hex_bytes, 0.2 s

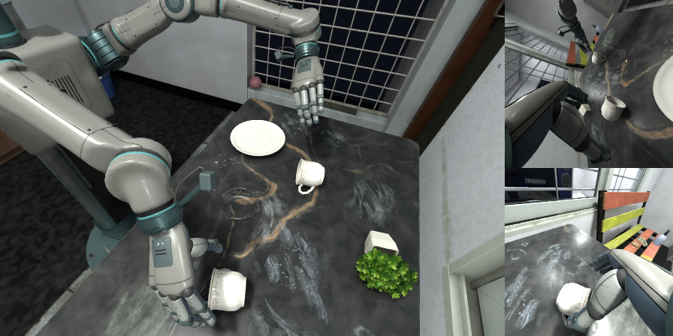R -62 432 131, 43 90 6, -4 8 -100, 93, tips 15 -10 122, 21 103 119, 4 105 123, -13 105 119, -28 101 98. L 159 376 550, 36 89 -28, 35 14 92, 93, tips 15 10 122, 21 -103 119, 4 -105 123, -13 -106 119, -28 -102 98. Camera 546, 1 74 67, 100 -1 0

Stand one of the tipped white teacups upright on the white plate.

7DC80A8C2800800800000800800800800800800800800800800800800800800800800800800800800800000800800800800800800800800800800800800800800800
